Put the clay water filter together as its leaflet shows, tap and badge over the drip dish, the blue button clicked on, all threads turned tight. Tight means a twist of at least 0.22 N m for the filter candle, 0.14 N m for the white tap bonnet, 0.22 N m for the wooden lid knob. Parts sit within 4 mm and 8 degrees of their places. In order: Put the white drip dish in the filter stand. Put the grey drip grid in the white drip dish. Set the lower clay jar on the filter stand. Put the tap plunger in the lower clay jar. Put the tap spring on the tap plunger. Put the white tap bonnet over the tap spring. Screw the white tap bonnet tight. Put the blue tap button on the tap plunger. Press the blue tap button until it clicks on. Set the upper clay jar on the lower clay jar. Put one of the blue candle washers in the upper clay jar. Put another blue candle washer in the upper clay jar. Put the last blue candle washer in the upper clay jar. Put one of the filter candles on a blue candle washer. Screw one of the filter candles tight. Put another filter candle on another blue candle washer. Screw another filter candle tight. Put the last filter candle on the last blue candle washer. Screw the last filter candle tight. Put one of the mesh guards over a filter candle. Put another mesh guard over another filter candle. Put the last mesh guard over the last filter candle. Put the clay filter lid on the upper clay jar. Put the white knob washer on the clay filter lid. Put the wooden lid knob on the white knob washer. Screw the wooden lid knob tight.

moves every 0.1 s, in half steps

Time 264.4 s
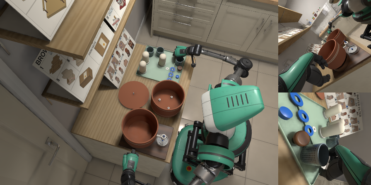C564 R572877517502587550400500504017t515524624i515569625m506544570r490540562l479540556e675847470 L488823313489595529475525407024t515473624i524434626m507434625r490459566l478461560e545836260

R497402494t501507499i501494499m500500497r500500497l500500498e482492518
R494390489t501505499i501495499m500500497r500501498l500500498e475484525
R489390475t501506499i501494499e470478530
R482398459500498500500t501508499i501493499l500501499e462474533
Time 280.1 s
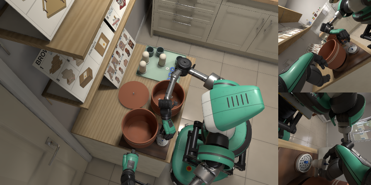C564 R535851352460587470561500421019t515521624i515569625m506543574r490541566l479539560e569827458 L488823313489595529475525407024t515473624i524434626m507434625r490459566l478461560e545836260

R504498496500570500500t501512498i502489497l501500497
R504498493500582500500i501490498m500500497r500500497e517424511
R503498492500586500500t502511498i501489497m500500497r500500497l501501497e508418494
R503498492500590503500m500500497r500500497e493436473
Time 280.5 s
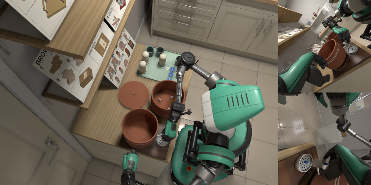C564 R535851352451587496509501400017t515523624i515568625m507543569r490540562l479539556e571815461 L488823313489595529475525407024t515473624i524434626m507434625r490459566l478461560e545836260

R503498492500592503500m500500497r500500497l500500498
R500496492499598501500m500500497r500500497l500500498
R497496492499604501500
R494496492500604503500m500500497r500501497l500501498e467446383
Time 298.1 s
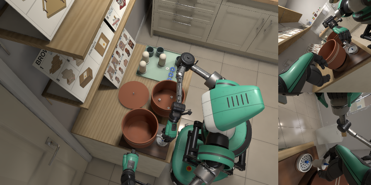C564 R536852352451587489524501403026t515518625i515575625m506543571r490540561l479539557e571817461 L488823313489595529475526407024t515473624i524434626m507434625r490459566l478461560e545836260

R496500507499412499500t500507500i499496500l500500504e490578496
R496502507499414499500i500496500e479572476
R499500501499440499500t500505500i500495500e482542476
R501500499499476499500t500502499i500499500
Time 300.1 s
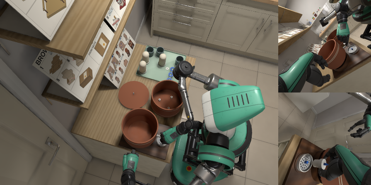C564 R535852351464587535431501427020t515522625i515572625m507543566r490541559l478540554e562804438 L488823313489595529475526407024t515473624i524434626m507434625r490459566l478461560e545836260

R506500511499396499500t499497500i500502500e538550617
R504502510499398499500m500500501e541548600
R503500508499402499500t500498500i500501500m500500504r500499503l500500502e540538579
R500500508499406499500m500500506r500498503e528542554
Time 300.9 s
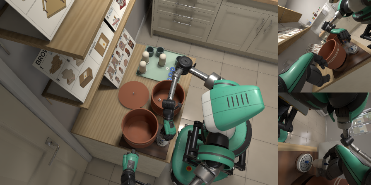C564 R535852352459586470559500420020t515522625i515571625m507543574r490540566l479539559e570826460 L488823313489595529475525407024t515473624i524434626m507434625r490459566l478461560e545836260

R499498501499460499500t500500499i500496500
Rt500504499i501497500
Rt500509498i501494499m500501498r500501498l500500498
R501500499t500513498i501491498m500500497r500500497
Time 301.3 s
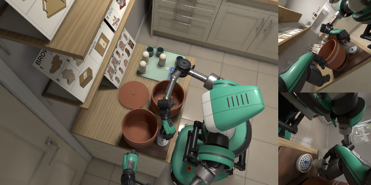C564 R535852352463586466567500426019t516523624i515569625m507544573r490540565l479539558e568830458 L488823313489595529475525407024t515473624i524434626m507434625r490459566l478461560e545836260

Rm500500497r500500497l501500497
R501500499500502500500t500513498i501491498m500500497r500500497
R504500496500530500500m500500497r500500497l501501498
R504500493500562500500m500500497r500500497l500500498
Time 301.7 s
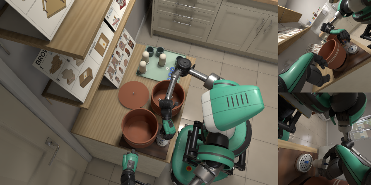C564 R535852352459587472557500418018t515523625i515569625m507543569r490540561l479540556e569829459 L488823313489595529475525407024t515473624i524434626m507434625r490459566l478461560e545836260

R504500493500582500500i501491498m500500497r500500497l500500498e520434523
R503498492500586500500
R503500492500588500500m500500497r500501497l500501498e496444484
R501500490500592500500e476468459
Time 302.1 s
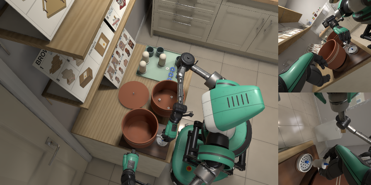C564 R536852352450587500500501400017t514524625i515569625m507544565r491540558l479540553e571816460 L488823313489595529475525407024t515473624i524434626m507434625r490459566l478461560e545836260

R499498490499598501500e465462434
R496498490499604501500t503512497m500501498r499501499l500501498e460446404
R494498492501604501500e465436385
R493496493501600501500e472440381
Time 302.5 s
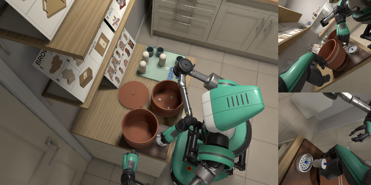C564 R535852351462587532436500423018t515524624i515569625m507544563r490541557l478541551e563806443 L488823313489595529475525407024t515473624i524434626m507434625r490459566l478461560e545836260

R494496494501584501500t501508499i500494499
R497498497501550501500t500502500i500499500l500500501
R500498500501512501500t499500500i500501500m500500501
R504498504500466500500t500499500i501501500
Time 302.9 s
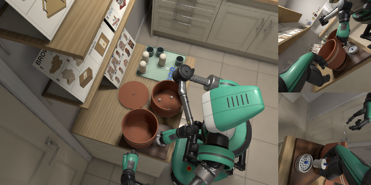C564 R535852351471586541418500443020t515522625i515570625m507544563r490541557l478541552e561802430 L488823313489595529475525407024t515473624i524434626m507434625r490459566l478461560e545836260

R507498507500430497500t500498500i500502500
R507500510500406497500i500503500e527542615
R504502510500396500500t500496500i500504500e537550616
R504502510499396499500t500496500m500499501r500499501l501499501e541552603
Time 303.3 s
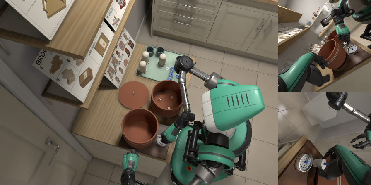C564 R536852352452586516470501405025t515519625i515574625m507544564r490541557l478541552e566808449 L488823313489595529475526407024t515473624i524434626m507434625r490459566l478461560e545836260

R504500510499402499500i500501500m500499505r500499504l500500502
R500498508499406499500t500499499m500500506l501498503
R499498507499410499500m500500506r500501505l501498506
R496500507497412497500t500507500i499496500m499500506r500500506l501498506e494578503
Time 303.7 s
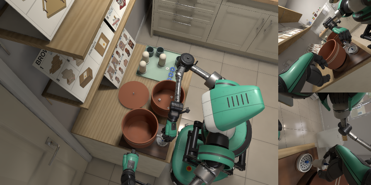C564 R536852352452587485533501406026t515518624i515574625m507544571r490541562l479539557e571819461 L488823313489595529475525407024t515473624i524434626m507434625r490459566l478461560e545836260

R496500507497412497500t500505500
R497500506497426497500t500505500i500495500
Rt500499500i500495500
R503500497500504500500t500504499i501496499l500501499
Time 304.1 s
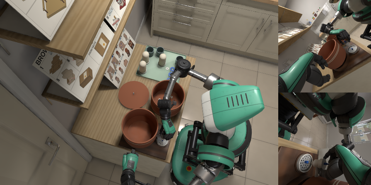C564 R535852352463587467566500425020t515521624i515570626m506543574r490540566l479539560e568830458 L488823313489595529475525407024t515473624i524434626m507434625r490459566l478461560e545836260

R504500496501544501500t500509498i501493498m500500497r500500497l500501498
R504500493500572500500l501500497
R504498493500584500500m500500497r500500497l501500497e514430514
R504498493500588500500t502510498i500493499m500500497r500500497e501436493
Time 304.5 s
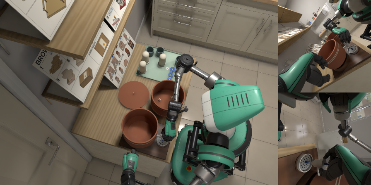C564 R535852352451587489523501403018t514523624i516570625m506543571r490540563l479539556e571822461 L488823313489595529475525407024t515473624i524434626m507434625r490459566l478461560e545836260

R503498492500592500500t503511498i501492499m500500497l501500498e487444470
R501498490499594501500i501491498m500500497r500500497l500500498
R499498490500598503500t502511498i501489498m500500497l500500498
R496498490501604501500m500500497r500501497l500500498
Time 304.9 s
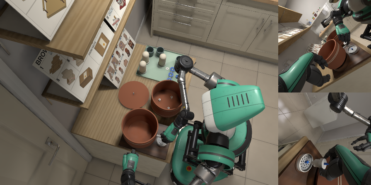C564 R535852352453587517467500406017t515524624i515570625m506543567r490540560l479539554e566811452 L488823313489595529475525407024t515473624i524434626m507434625r490459566l478461560e545835260

R494496492501604501500e463450381
R494496494500596503500t502510498i501491498m500500498l500500498e474456387
R497496497500566503500t501505499i501496499m500500499l500501500
R499498499501532501500t499500500i500501500m500500501r500499501l500500501
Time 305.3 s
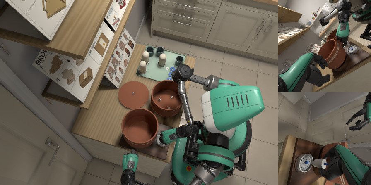C564 R535852351472587540418500443018t515524624i515570625m506543564r490541558l479540552e561804431 L488824313489595529475525407024t515473624i524434626m507434625r490459566l478461560e545836260

R501496501501488501500t500499500i500501500
R506498503500446500500t500499500i500502500
R507500507500414500500t500498500i500502500
R507500510500400500500t499497500i500503500e534544616
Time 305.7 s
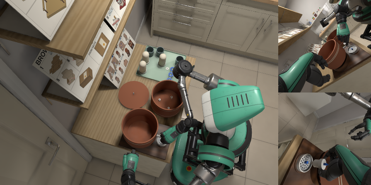C564 R535852351461587531438500422021t515521624i515572625m506543566r490540559l478539554e563807441 L489823313489595529475526407024t515473624i524434626m507434625r490459566l478461560e545836260

R506502511499396499500e542548610
R504500510499400499500i500502500m500500503r500500502l500500502e542544590
R500502508499404499500t500499500m500500506l500500504e534542565
R499498507499408499500i500501500m500500506
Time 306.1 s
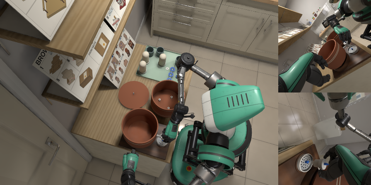C564 R536852352450587496511501401025t515519624i515575625m506543570r490540561l478539556e570815459 L488823313489595529475526407024t515473624i524434626m507434625r490459566l478461560e545836260

R499500507499412499500t500503500i500498500m500500506r500500505l501500504e503568514
R497500506499412499500t500505500i500496500r500500505
R497500506499416499500t500505500
R497500503499444499500t500505500i500496500
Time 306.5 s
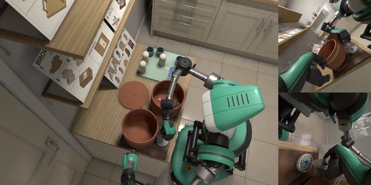C564 R536852353461586468563500423020t516522625i515571625m506543574r490540566l479539559e569828459 L488823313489595529475525407024t515473624i524434626m507434625r490459566l478461560e545836260

R500500500499480499500t500499500i500496500
R501500496501526499500t499504499m500501499
R504500493501560499500t500508498i501493498m500500497r500500498l500500498
R504500493500580500500t501513497i501491497m500500497r500500497
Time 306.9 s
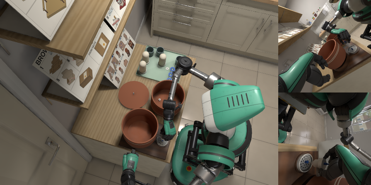C564 R535852352455587478544500410018t514523624i516569625m506543572r490540565l479539559e570827460 L488823313489595529475525407024t515473624i524434626m507434625r490459566l478461560e545836260

R504500493499586501500m500500497l501500497
R503498492500590500500i501491499m500500497r500500497
R501498490500592500500i501490498m500500497r500500497l501501497
R501498490500596503500t503511498m500500497r500500497
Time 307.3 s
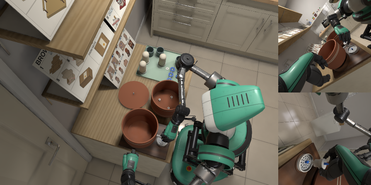C564 R535852352451587505492501400017t514524624i516569625m506543569r490540562l479539556e569814457 L488823313489595529475525407024t515473624i524434626m507434625r490459566l478461560e545836260

R499498490500602503500m500500497r500500497l500500498
R496496490500604503500m500500497r500500497l500500498
R494496492501600501500
R496496496501584501500t502507499i500494499
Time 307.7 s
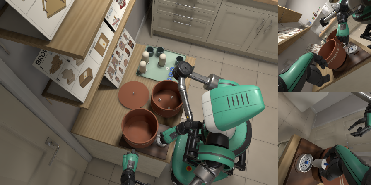C564 R535852351465587535430500429017t513524624i516568625m506543566r491540558l479540553e562805437 L488823313489595529475525407024t515473624i524434626m507434625r490459566l478461560e545836260

R499496499501552501500t502502500i500499500m500500501r500500501l500500501
R501496501501512501500t502500500i500501500
R504498504501466501500t502499500i500502500
R506500506500430500500t501499500i499502500e517520582
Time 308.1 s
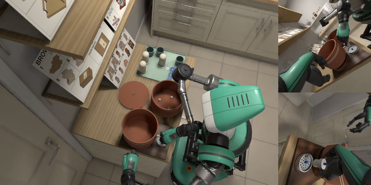C564 R535852351467587537426500433020t514522624i516571625m506543566r491540559l479540554e561804433 L488823313489595529475526407024t515473624i524434626m507434625r490459566l478461560e545835260

R506500508500406500500t500498500i499502500e530534615
R507500510499398499500t500498500i500502500e538548617
R506500508499400499500t500497500i500502500m500500503r500500502l500500502e540552599
R503502508499404499500t501498500e540538579
